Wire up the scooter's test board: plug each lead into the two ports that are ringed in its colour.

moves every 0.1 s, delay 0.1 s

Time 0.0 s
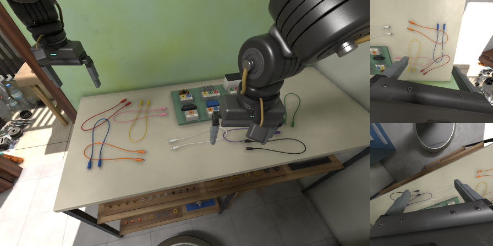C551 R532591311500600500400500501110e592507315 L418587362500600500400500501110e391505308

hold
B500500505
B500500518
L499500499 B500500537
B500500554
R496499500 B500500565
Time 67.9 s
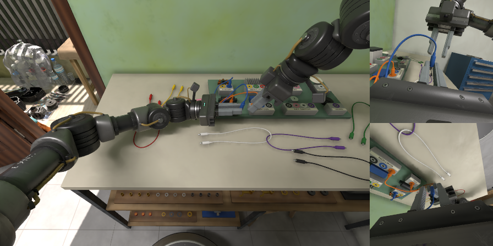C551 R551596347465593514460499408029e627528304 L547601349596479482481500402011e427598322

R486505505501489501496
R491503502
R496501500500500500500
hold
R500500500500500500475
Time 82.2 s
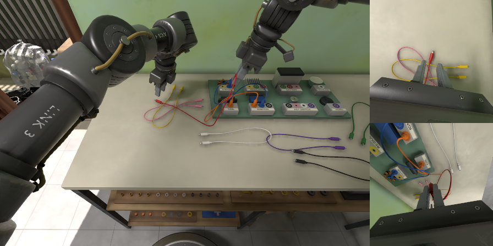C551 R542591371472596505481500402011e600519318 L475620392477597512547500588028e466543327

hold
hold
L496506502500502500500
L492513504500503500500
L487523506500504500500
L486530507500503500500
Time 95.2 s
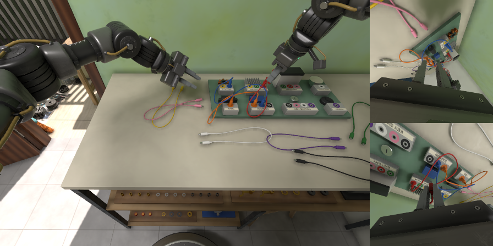C551 R582599386486597519424502435011e612526315 L512604386576564512546435560025e416556332

R542506524503528501500 L467514526534517529500
R541506524504528501500 L467515525531519531500e515467500
R541507524504527501500 L468516526529520533500e522468500
R540509524505526502500 L469517526526521534500e528475501
R541512524505526502500 L471518527524521536500e533483501
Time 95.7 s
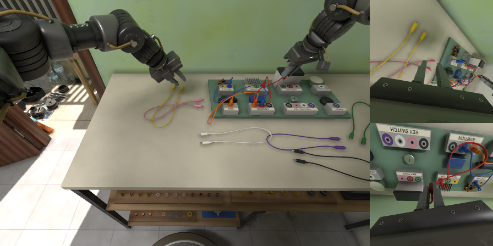C551 R602603397495596528403502474011e612531316 L496611398547582533585448507025e420541332

R539516523504522502500 L473518526520520535500e536489501
R535520521503516501500 L477519524516519532500e538494501
R525520517502509501500 L483518520511515525500e533501501
R515518510 L489517515506508515500
R506512505 L495512509502503506500
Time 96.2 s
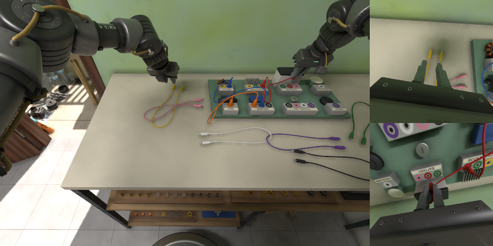C551 R617611406500594534400500501011e606540321 L485619410517587547596497471025e435536332

R502506501 L498506504
hold
hold
hold
hold
hold
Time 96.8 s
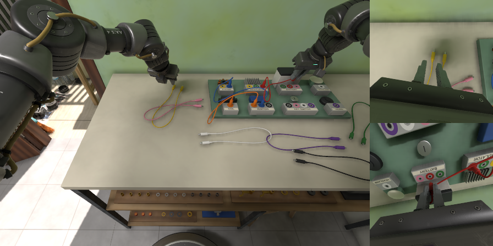C551 R618613407500594534400500501011e604543323 L485622411515587547595500470025e439539332

R500505498 L503504506500498500500
R500509497 L506509512500497500500
R501512497 L509519518500497500500e528532501
R501511499 L510525521500497501500e536541500
R500510500 L508528520e541546495
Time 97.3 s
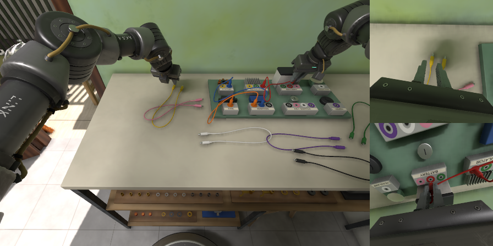C550 R618615406500594534400500501011e606543322 L487625416514587548596500473025e444543333

R499507500 L506523517e542542491
R500508498 L503517511501499500500e532535490
R500510497 L502511507501500500475
R500515497
R500518497 L501503503
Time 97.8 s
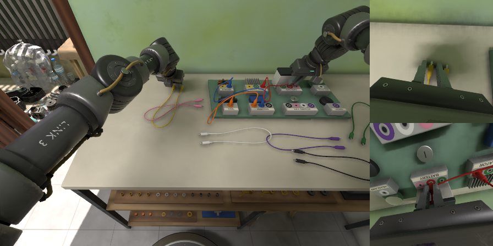C550 R619619406500594535400500501011e608546322 L489635422513587548597500474025e461562330

R500518498
R500516500
R500514502
R500513503
R500512504
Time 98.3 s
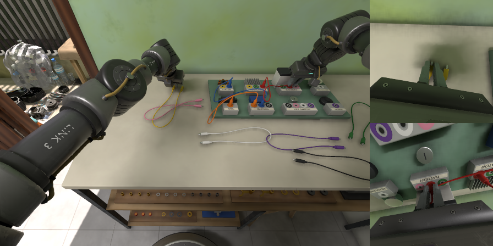C550 R619621407500594535400500502011e608548322 L490635423513587548597500474011e463564329

hold
hold
hold
R501507500
R501503498
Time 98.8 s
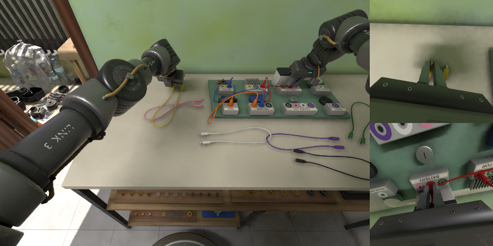C550 R619621407500594535400500502011e606548323 L490634423513587548597500474011e464564330

hold
R500502498
hold
hold
hold
R500501499499500500510 L499494500
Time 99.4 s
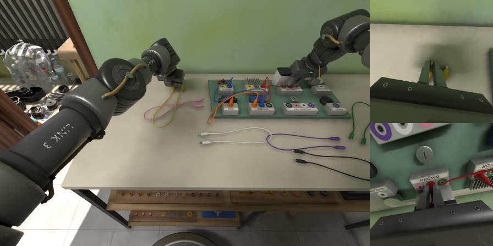C550 R618621406501594535400500501011e607547322 L490634423513587548597500474011e463563329

R500501499499500500507 L499484500
L500463500
R500499498 L500446498500499499500
R500495497 L500436495499493493500
R500489496 L500436492498487487500
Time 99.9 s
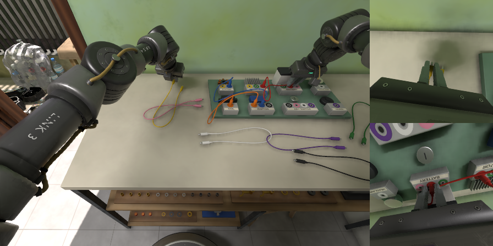C551 R618621406500594534400500501018e607547321 L490624422513587548597500475011e458553330

R499481493 L500442491496480479500
R499473491 L500447491495476475500
R500468487 L499451491493473471500
R500466485500498500507 L500454490492473470500
R500470480499494500500 L500456490490472469500
